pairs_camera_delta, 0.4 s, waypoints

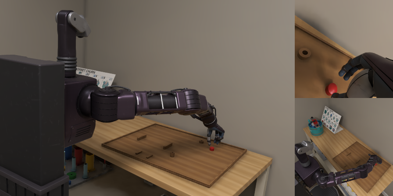R 321 217 1378, -6 97 22, 82 -8 57, 33, tips 13 17 104, 20 62 105, 6 62 105, -9 34 55, -18 33 50. Base. Camera 547, 7 -97 -22

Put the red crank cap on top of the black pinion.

position x=-4 y=+26 z=+7 grip=+1 thumb thumb_x=+0 thumb_y=-1 thumb_z=+0 index index_x=+0 index_y=+0 index_z=+0 middle middle_x=+0 middle_y=+0 middle_z=+0 ring ring_x=+0 ring_y=+1 ring_z=-1 little little_x=+1 little_y=+0 little_z=-1 | base forward=+0 left=+0 turn_left=+0.0
